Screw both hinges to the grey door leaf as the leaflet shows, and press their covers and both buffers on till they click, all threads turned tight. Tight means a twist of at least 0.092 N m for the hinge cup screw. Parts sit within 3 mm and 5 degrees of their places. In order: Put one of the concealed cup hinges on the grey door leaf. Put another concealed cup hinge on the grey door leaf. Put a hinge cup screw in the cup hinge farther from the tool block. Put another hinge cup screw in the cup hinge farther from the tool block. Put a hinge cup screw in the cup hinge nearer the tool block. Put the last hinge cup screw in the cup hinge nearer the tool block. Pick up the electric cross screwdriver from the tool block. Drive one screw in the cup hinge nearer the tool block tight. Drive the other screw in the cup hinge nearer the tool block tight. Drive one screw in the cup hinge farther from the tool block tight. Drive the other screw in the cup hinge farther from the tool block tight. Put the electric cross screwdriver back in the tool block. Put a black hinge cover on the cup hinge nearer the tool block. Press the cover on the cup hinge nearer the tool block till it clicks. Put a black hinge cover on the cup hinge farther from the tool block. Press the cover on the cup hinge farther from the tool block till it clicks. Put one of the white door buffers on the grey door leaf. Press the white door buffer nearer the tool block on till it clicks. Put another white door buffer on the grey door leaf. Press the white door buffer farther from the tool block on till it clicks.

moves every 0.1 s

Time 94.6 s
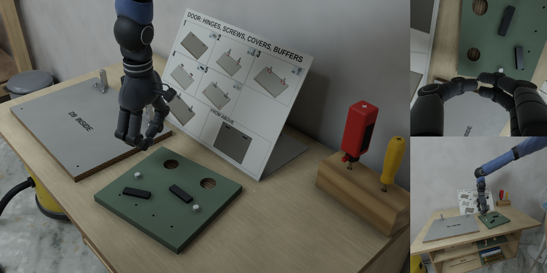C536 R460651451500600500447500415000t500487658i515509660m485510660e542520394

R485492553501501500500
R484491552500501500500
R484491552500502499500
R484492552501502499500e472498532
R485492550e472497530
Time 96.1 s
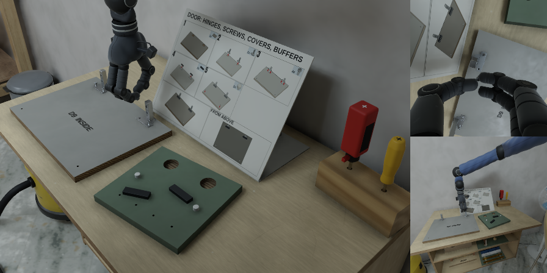C536 R447649495500600501444501417000t500487658i515509660m485510660e516520423

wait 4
R499503500
R499508500
R498514500499500500500
R498518500
R498520500
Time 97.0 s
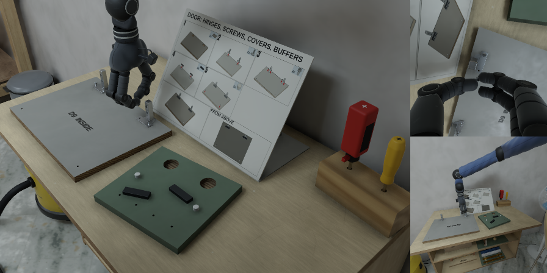C536 R447655495500600500444500417000t500487658i515509660m485510660e514523423

R499518499
R500514499
R499511499
R499507499
R499505499
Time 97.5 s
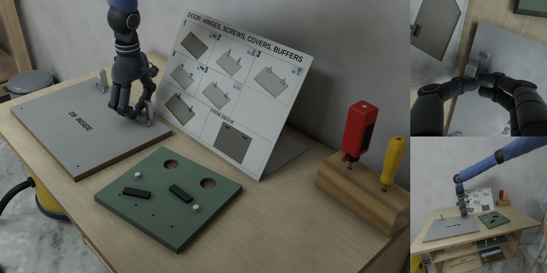C536 R447663495500600500444500417000t500487658i515509660m485510660e513528424

R499502499
hold
R499499499
hold
hold
R499500500
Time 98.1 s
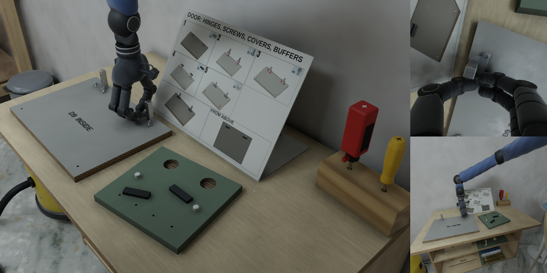C536 R447664495500600500444500417000t500487658i515509660m485510660e513529424

R499501500
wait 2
Ri500499500
Rt500498500i500502500m500503500
Rt500495500i500506500m500505500
Ri500507500m500506500
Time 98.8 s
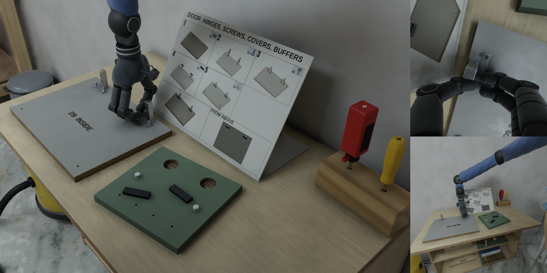C536 R447664496500600500444500417006t500485658i515513660m485513660e513529424

Ri500506501
hold
R498495499i500501500
R499489499
R499480499
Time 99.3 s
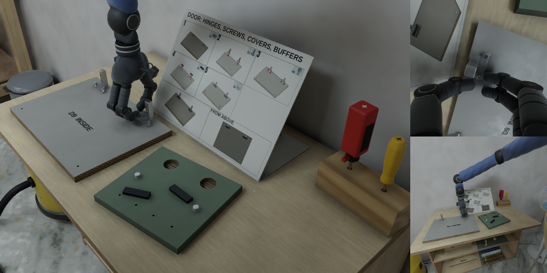C536 R447662496500600500444500417012t500482658i515517660m485517660e513529424

R499471499e503482500
R498466499t500491500i500508500m500508500
R498466499t500483500i500517500m500517500
R500473497499501500500t500480507i500521509m500521509
R502483495499504500500t500485508i500517509m500515508
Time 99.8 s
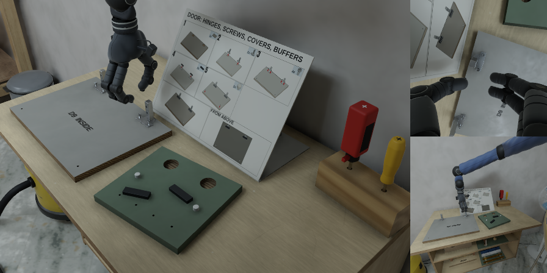C536 R448647495500600500443500418047t500465662i515534665m485534665e516519422

R506490491499508500500m500510507
R510492487500511500500
R514492483500514500500t500499501
R516491479500517500500t500499501
R517490477499519500500
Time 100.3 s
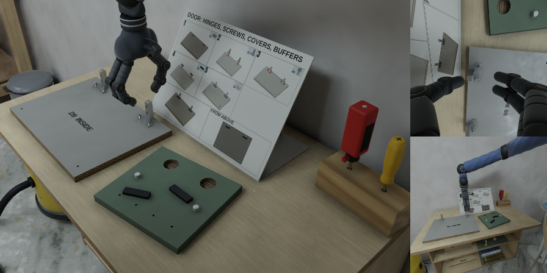C536 R455643487500600500424500435059t500459667i515540669m485540669e524518415

R517490477499520500500e519497480
R517490477499519500500t500499500
R517490478500519500500e518488481
R518491477500519500500
R518490477500519500500
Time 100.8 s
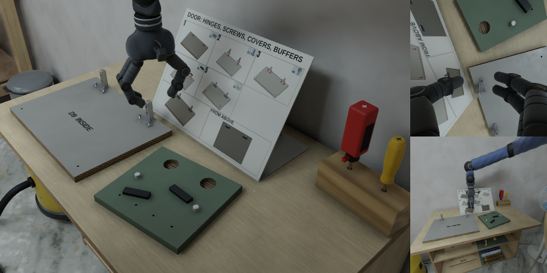C536 R465638475500600500406500465060t500458667i515540669m485540669e534514404

R518490477499519500500e517492478
R517490478499519500500
R517490478499519500500
R517491476499519500500
R518490477500519500500e516492474
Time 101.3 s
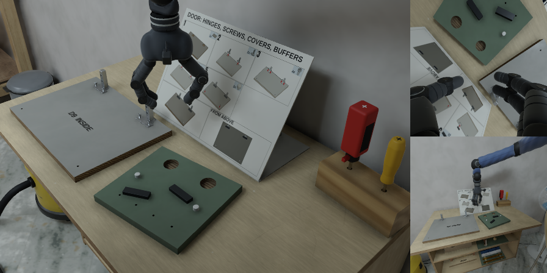C536 R475634463499600500400499500060t500458667i515540669m485540669e544512391

R518490477500519500500e512481478
R517489478499519500500
R516490477499519500500
R518490477500519500500
R518490477500519500500
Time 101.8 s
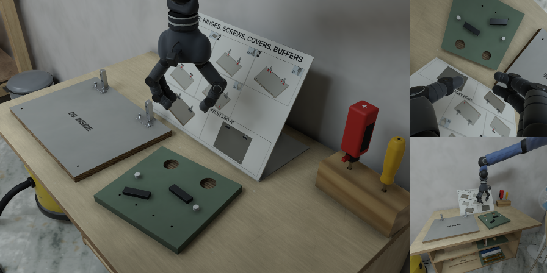C536 R486629452499600500406499535060t500458667i515540669m485540669e552506377

R518490478499519500500
R518490480499519500500e510497474
R520490482499519499500
R521490483500519499500
R521489484500519500500
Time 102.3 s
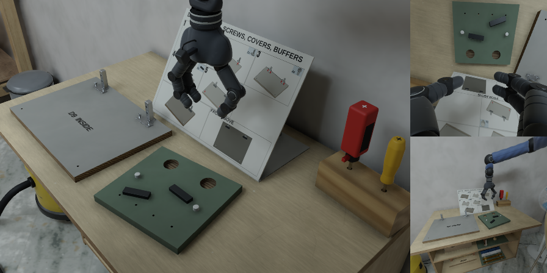C536 R497625442499600500424499565060t500458667i515540669m485540669e558505362

R522490485500519500500e507490475
R523490487500519500500e505484478
R523490489500519500500e505490477
R525490489499519500500
R526490491499519500500
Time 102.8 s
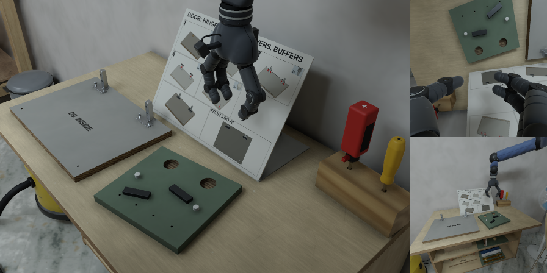C536 R510620437499600500451499587060t500458667i515540669m485540669e562501349

R527489493500519500500
R527490493500519499500
R527490493500519499500
R526490494500519499500e503498482
R526490495500519499500e502494485
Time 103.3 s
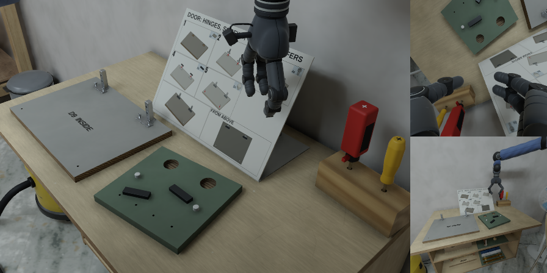C536 R525615434499600501484499599060t500458667i515540669m485540669e564501338

R527489494499519500500e501487486
R527490494499519500500e501492487
R527490494500519499500e501498487
R527490493500519499500
R527490493500519499500
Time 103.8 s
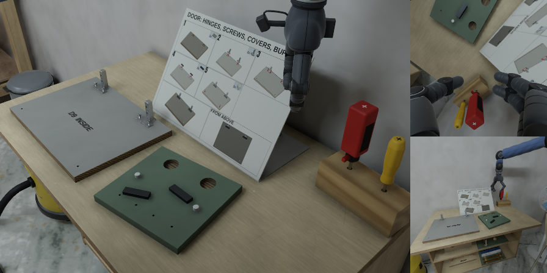C536 R541611431499600500519500598060t500458667i515540669m485540669e565498330

R527489494500519499500
R527490494500519500500
R527489494500519500500
R526490494500519499500
R526490494500519499500e500498493
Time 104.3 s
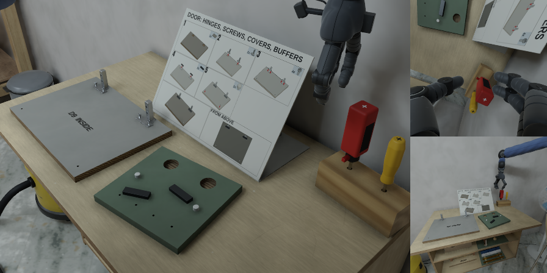C536 R556606429499600501552500585060t500458667i515540669m485540669e566499323

R527490494500519499500
R526489494500519499500
R525490494499518500500e500499497
R521492495500515500500e499493500
R516494496500512499500e499492500
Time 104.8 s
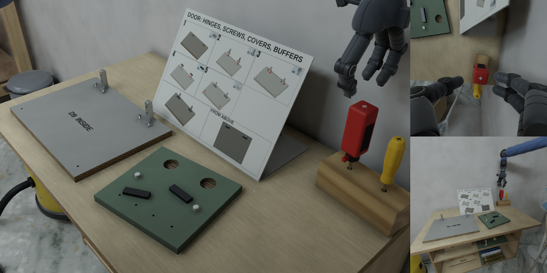C536 R569603427499600501576500565060t500458667i515540669m485540669e566497320

R510495497500508499500
hold
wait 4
R498498500
hold
R498498500
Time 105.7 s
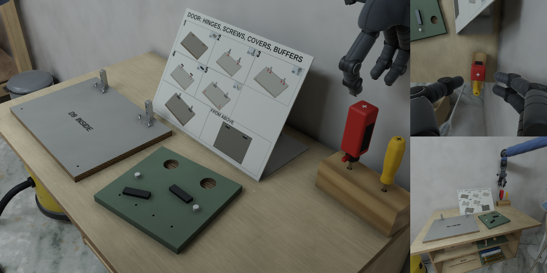C536 R571602426499600501579500561060t500458667i515540669m485540669e566496319

hold
hold
R499502499500501500500
R499506499
R499505499
R499501499
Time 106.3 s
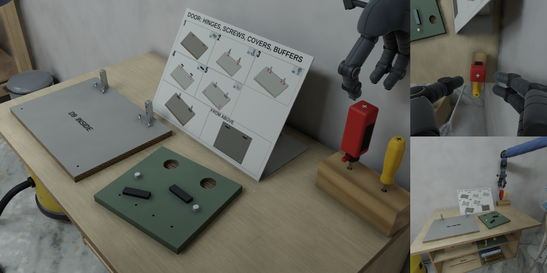C536 R571604426499600500579500561060t500458667i515540669m485540669e566497320

R499499499
hold
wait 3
R498503499500501499500
R498509498
R498519498
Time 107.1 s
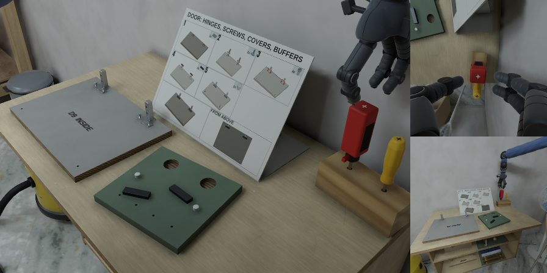C536 R571608426500600500580500560060t500458667i515540669m485540669e566497320

R499526498500501499500
R499533498e501510506
R498536499e501510507
R498536499e501511508
R498534499e500510509
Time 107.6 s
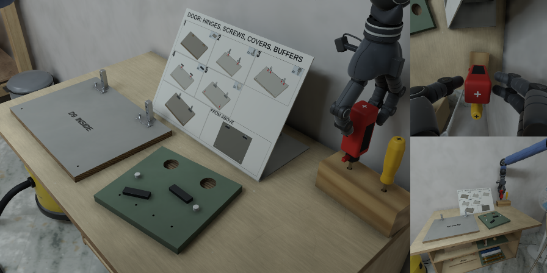C536 R571626426500600500581500559060t500458667i515540669m485540669e566502324

R498528499
R499521499
R499513499
R498510498
R498505499
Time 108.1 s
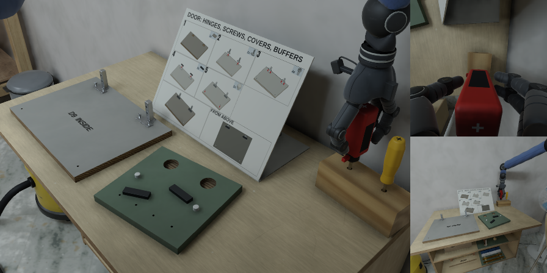C536 R571636426500600500580500559060t500458667i515540669m485540669e566505326

R498502499e501507500
hold
R499499499
hold
hold
Rt500502498i500496494m500496494
